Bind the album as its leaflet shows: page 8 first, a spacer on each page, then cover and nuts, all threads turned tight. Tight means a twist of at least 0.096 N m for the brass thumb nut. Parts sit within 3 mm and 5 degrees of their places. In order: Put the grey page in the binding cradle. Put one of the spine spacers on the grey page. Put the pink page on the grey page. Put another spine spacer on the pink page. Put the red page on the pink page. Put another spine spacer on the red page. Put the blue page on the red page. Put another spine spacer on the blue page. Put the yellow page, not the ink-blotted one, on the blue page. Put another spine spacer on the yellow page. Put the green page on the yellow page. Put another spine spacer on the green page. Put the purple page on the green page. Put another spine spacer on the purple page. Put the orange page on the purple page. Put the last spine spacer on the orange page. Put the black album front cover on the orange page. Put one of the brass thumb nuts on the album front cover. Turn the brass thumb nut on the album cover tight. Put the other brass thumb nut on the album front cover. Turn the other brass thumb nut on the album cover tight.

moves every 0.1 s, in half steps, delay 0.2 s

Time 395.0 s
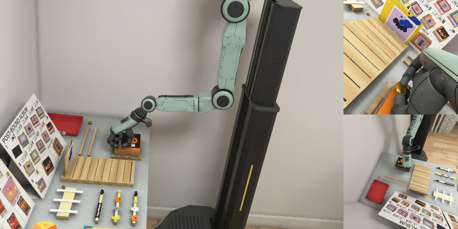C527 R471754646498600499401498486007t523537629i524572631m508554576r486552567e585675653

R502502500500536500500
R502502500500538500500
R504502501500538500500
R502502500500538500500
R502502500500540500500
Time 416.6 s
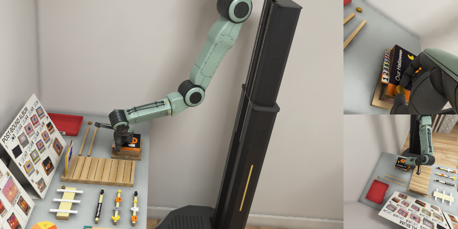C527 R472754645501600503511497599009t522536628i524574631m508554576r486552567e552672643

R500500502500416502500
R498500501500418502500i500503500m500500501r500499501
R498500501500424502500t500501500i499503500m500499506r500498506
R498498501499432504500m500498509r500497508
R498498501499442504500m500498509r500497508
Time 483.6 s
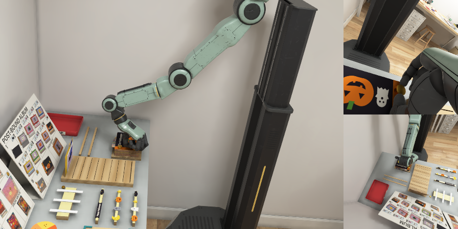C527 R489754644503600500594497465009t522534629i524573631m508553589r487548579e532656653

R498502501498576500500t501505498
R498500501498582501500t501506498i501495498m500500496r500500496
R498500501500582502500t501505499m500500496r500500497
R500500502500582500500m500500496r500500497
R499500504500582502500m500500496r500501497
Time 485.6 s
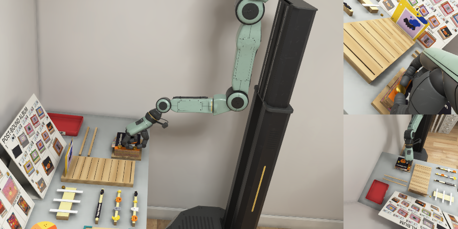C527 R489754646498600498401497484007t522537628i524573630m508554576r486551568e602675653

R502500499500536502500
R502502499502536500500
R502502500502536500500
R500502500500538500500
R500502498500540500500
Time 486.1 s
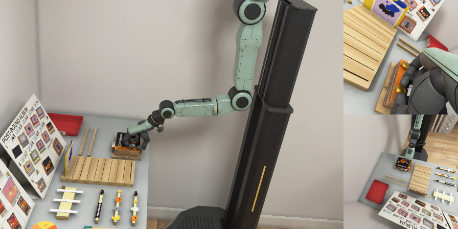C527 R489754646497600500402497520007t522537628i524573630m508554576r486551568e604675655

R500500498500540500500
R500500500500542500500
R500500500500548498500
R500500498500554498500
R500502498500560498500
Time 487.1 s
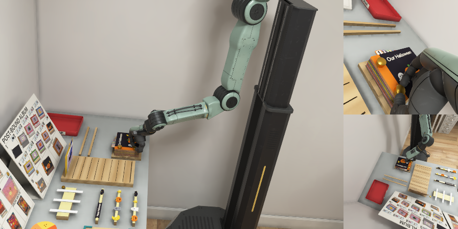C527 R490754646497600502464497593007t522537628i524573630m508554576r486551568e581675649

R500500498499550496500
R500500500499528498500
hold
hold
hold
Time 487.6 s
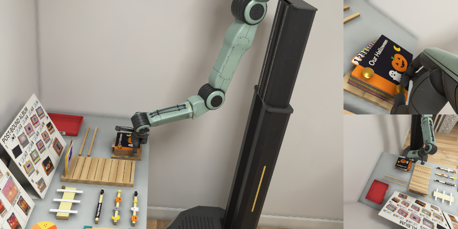C527 R490754645498600504509496599007t522537628i524573630m508554576r486551568e569673644

R500500502499498498500t502505499r500501500
R500500502499492498500t501502499i500498499
R500498502499476498500t500500499i500501500r500499500
R500498502498458500500t500499500r500499500
R499498504500438500500i500501500
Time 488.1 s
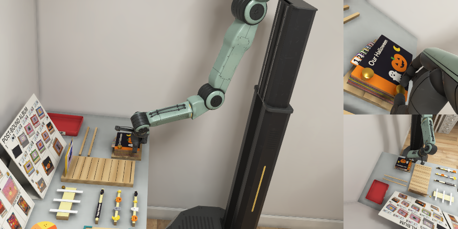C527 R490754646499600503501497600008t522536628i524573630m508554576r486551568e571673645

R499500504500424500500t500499500i500501500
R500500502498420500500t500498500i500502500
R500500502498420501500t500496500i500503500
R500500502500428502500
R500500502500438502500t500499500i499503500m500499506r500499505
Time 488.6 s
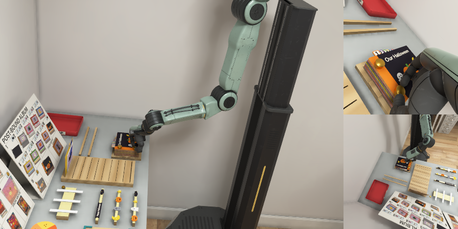C527 R490753646499600502443497582011t522534629i524575630m508554576r486550568e591676653

R498500501500444502500t500502500m500500507r500499506
R498500500498450501500t500502500m500500507r500499507
R498500500498456501500m500500507r500499507
R498500501500460502500m500499506
R500502502500460502500m500499505r500500504
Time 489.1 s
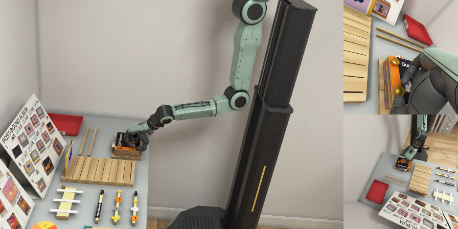C527 R489753646498600501408498540013t522533629i523579630m508553583r487549575e602675656

R498500500498462501500
R498498500498464500500r500500501
R498498500500464500500
R498500500500464502500
R498500500500464502500
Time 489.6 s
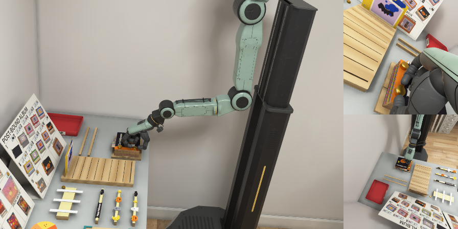C527 R489754646498600499400498503013t522534629i523579630m508552589r487549580e604675654

R498500500500462500500
R498500500500460500500
R500500500498460500500
R498500500498458500500
R498500500500452500500
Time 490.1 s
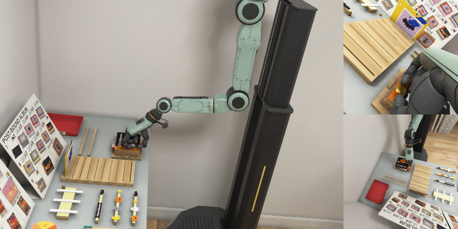C527 R489754646497600498406497467013t522534629i523579630m508552589r487548580e599676653

R498500500500448500500
R498500500500442498500
R499500498500432498500
R499500498500424498500
R499500498500420498500
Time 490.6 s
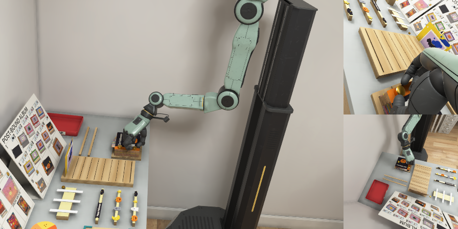C527 R488753645498600497434496425013t522534629i523579630m508552589r487548580e585676656

R499500498500418498500
R501500496500418498500
R503500497501418496500
R502500499501418496500
R500500498500418498500
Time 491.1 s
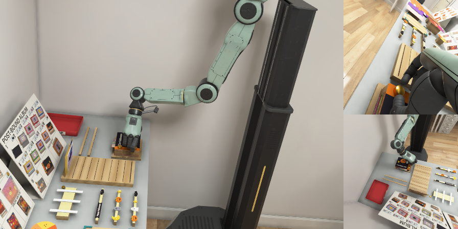C527 R488754644500600497513497401013t522534629i523579630m508552589r487548580e559670660

R502500499502418499500
R502498499502416499500
R505498497503418497500
R504500499502422499500
R504502499502434499500
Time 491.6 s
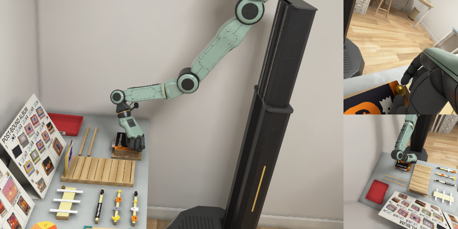C527 R489753644502600498580497440013t522534629i523579630m508552589r487548580e537659656

R502502499504452499500
R500502500504474499500
hold
hold
hold
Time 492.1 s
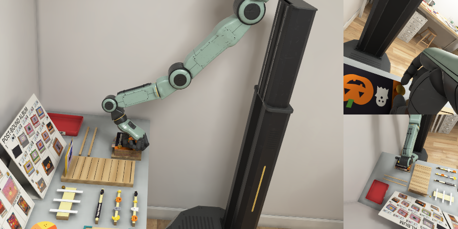C527 R489754644503600500596497473013t522534629i523579630m508552589r487548580e530655651

R502500500500502500500t500502500i500498500
R504500501498502501500t500505500i500496500
R501500502498502501500i500496501
R501500502500504500500t500499500i500496501
R502500500500504500500i501495500
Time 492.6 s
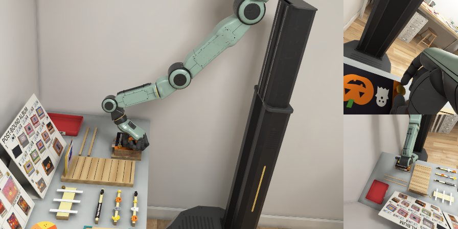C527 R490754644503600499596497472010t522535629i523576630m508552589r487548580e532656651

R500500498500508500500i501494500
R498500500500524500500i500499499
R498500501500540500500t501503499i500498499m500500499r500500499
R498502501500556500500t501506498i501497498m500500497r500500496
R498500501500570500500t501507497i501495497m500500496
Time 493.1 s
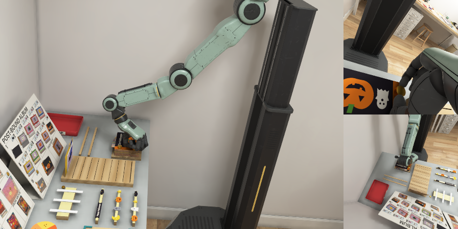C527 R489754644503600499591497459009t522534629i524572631m508552589r487548580e534657654

R498500501500576502500t501505498m500500496r500500496
R500500502500576502500t501506498i501493497m500500496r500500497
R500500502498576501500m500500496r500500497
R499500504498574501500m500500496r500501497
R499502504500574500500m500500496r500501497
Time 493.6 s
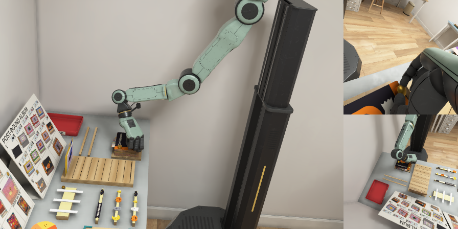C527 R489754644501600498538497408006t522536629i524572631m508552583r487549574e550667660

R499502504500576500500
R499500504500576502500t501505498m500500497r500501497
R499500504501576502500
R501502504501576502500m500501498r500501498
R501502504500574502500m500501498r500501498
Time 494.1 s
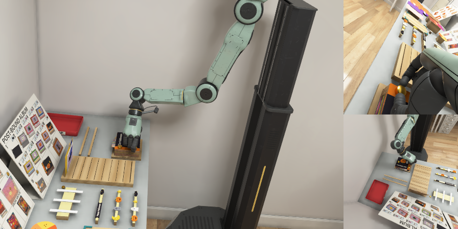C527 R488754645500600497474497403006t522537628i524572631m508552578r487550570e574674658

R501500504500570502500
R501500504501568502500
R503502505501560502500
R503500503501552502500
R501500502501548502500
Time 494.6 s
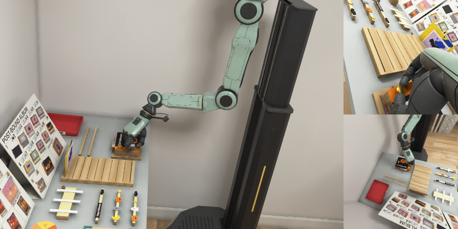C527 R488754646499600498416497446007t522537628i524572631m508553576r487551567e594676653

R503502503501544502500
R503502503502540500500
R503502503502538500500
R503500503502536500500
R503500503502536500500
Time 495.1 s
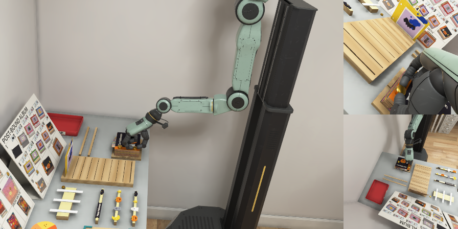C527 R489754646498600499402498481007t522537628i524572631m508553576r487551567e602675653

R503502503500536500500
R504502501500536500500
R504502501502536500500
R504502501502536500500
R504502501502540500500
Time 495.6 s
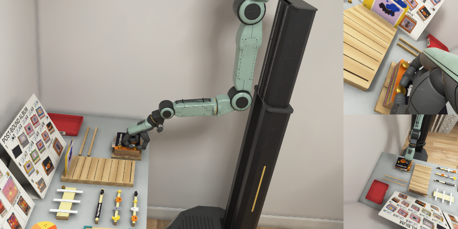C527 R489754646497600500401498517007t522537628i524572631m508553576r487551567e604675655

R503500503502536500500
R501500502500520500500
hold
hold
R502502500500506498500t500506498i501492496m500501500
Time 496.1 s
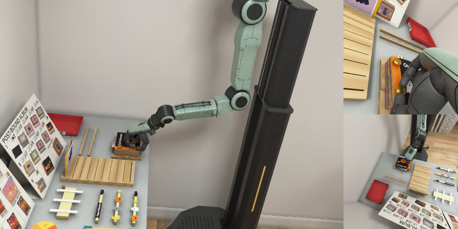C527 R489754646497600501410497543007t522537628i524572631m508553576r487551567e601675656

R502502500500516498500t501511496i502488494m500500501r500500501
R504502501500532500500t502513494i503485492
R504500501502546500500t502514494
R504500501502556499500m500501499
R504500499500562500500r500501499
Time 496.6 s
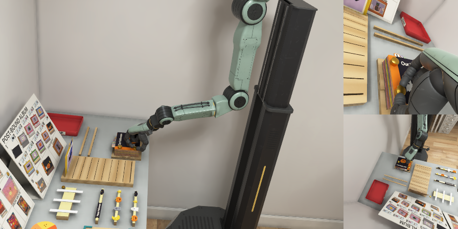C527 R490754646497600502423497563006t522537628i526571630m508553577r487551568e597676655

R504500499500562500500
R504502499500562498500
R502502499500564498500
R503502497499564498500
R501502496499560498500
